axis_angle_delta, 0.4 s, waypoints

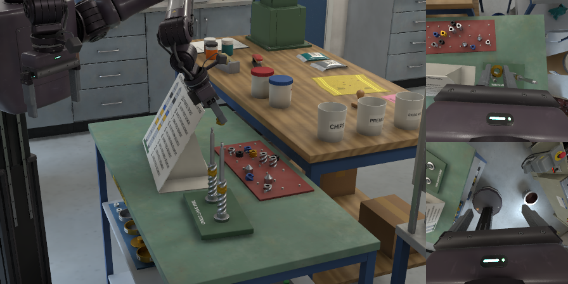R 396 -200 468, 0 0 -100, 0 -100 0, 110. L 476 320 290, 34 37 -87, 74 -67 0, 26. Base. Camera 1398 -1026 924, -53 75 -40, 82 58 0

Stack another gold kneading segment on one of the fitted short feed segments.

right position: 0.0 0.0 0.0; rotation: 0.43 -0.90 -0.01 0.1
left position: -1.7 -1.8 -0.4; gripper: 1.6
base: 0.0 0.0 0.0
